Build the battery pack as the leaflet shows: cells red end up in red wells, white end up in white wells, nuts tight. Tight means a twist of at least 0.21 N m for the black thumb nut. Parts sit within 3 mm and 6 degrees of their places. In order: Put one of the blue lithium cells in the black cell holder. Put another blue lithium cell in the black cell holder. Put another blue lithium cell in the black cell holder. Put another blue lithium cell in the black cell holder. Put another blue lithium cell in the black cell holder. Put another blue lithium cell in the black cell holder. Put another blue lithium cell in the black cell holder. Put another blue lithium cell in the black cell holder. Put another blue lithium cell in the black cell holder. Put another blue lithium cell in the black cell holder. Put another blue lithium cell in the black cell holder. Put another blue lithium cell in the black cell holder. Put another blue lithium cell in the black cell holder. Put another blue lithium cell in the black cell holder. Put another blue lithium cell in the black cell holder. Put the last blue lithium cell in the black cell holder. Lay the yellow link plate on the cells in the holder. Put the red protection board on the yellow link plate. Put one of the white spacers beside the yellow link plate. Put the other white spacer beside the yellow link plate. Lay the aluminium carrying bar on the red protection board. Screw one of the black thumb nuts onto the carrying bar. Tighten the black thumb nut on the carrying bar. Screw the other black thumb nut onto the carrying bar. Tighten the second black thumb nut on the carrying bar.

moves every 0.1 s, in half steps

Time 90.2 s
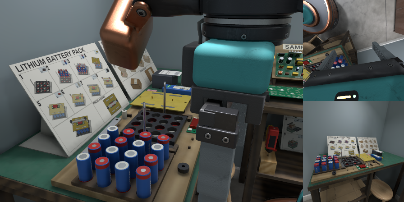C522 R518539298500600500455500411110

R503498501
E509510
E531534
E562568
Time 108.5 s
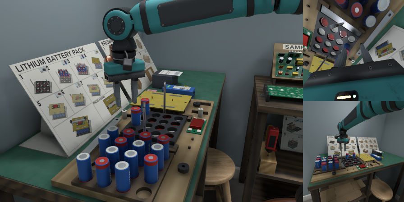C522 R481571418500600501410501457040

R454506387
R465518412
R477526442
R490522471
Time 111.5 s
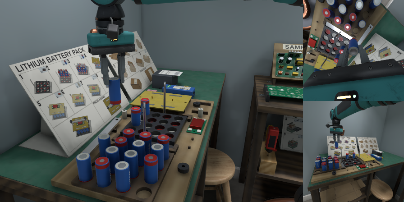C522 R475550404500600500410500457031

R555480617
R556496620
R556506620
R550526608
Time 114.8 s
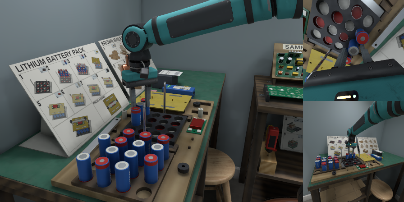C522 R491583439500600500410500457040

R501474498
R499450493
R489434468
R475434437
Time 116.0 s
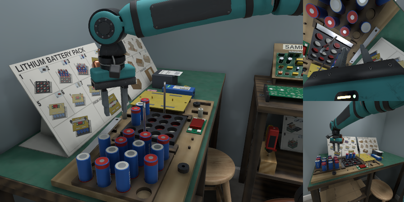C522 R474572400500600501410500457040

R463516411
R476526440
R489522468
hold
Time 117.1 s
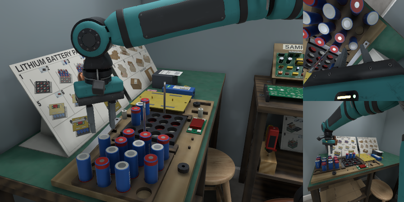C522 R468576387500600500410500457040

hold
hold
hold
R504516500
R504534500
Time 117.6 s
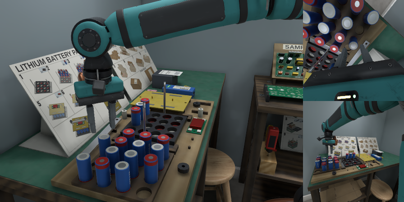C522 R468576388500600500410500457040

R503546499
R502542501
R502528501
hold
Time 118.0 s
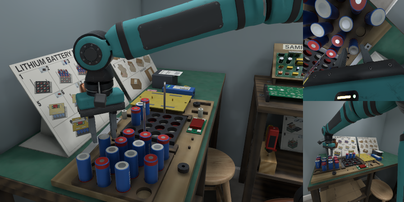C522 R468583387500600500410500457040

hold
R502498501500498500484
hold
hold
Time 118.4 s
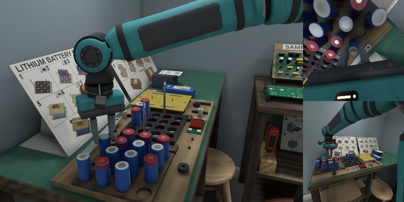C522 R468585387500600500410500456031

hold
R502492501
R502474501500500500493
R505452504
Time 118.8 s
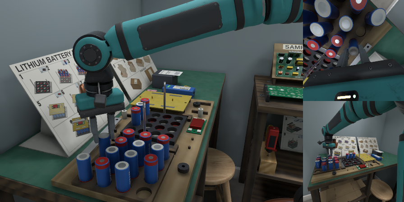C522 R468583387500600500410500456031

R514444522
R525450548
R541466580
R553480606
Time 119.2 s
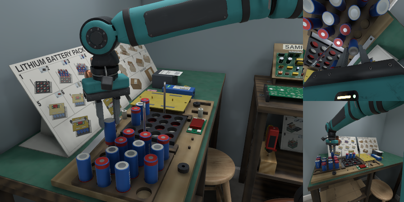C522 R473576396500600500410500456031

R559492620
R558498622
R550504602
R539508579
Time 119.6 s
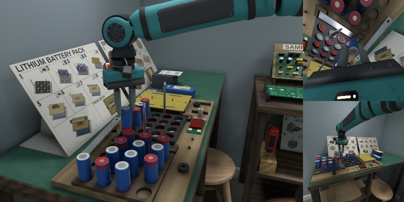C522 R481576415500600499410500456031

R524508547
R514502522
hold
hold
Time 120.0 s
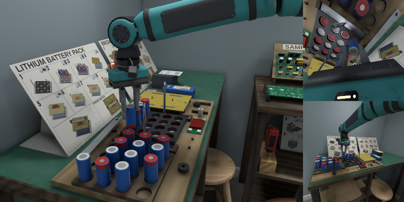C522 R484577420500600500410500456031

hold
hold
R500510500
R498522499
R499532497
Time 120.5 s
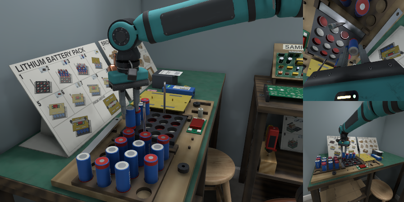C522 R483578420500600500410500456031

R501532498
R503522499
hold
hold
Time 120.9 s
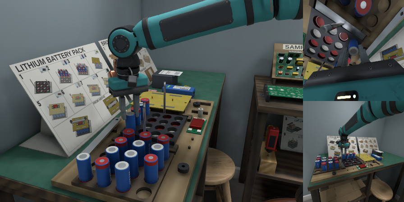C522 R483583419500600500410500456031

hold
R502498501500500500510
R502498501500500500509
hold
R503498499
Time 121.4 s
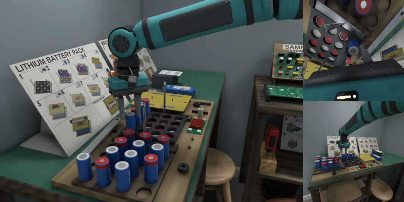C522 R483583419500600500410500456040

R503494499
R502474496
R501454489
R494452457
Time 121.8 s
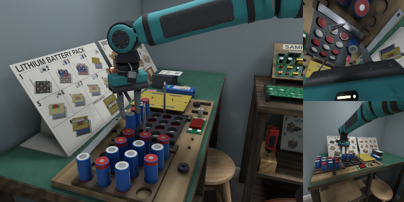C522 R483579418500600500410500456040

R490464420
R485482390
R482492378
R481496375
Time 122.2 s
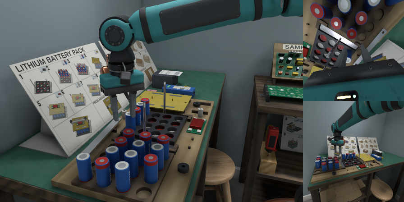C522 R480576401500600500410500456040

R484498374
R484498374
R485498381
R487498400
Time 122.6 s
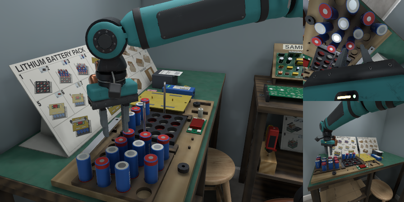C522 R477576380500600501410500456040

R491498424
R495498455
hold
hold
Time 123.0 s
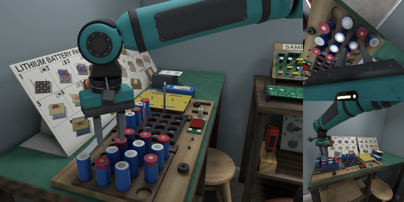C522 R476576372500600500410500456040

hold
hold
R504516500
R504534500
R504546500
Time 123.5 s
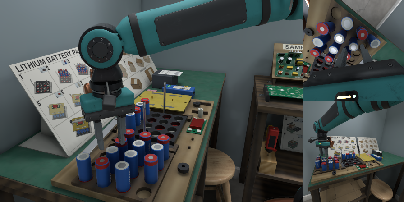C522 R476578372500600500410500456040

R502544501
R502528501
hold
hold
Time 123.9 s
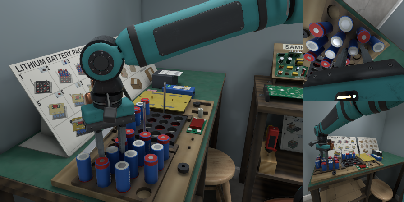C522 R476585372500600500410500456040

R504498502500502500484
hold
hold
hold
R502494501
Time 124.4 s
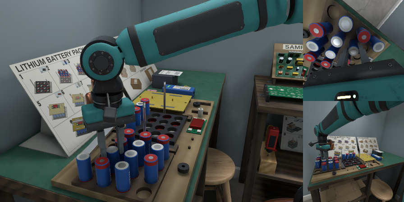C522 R476585372500600500410500457031

R502474501
R502450501
R504426500
R504412502
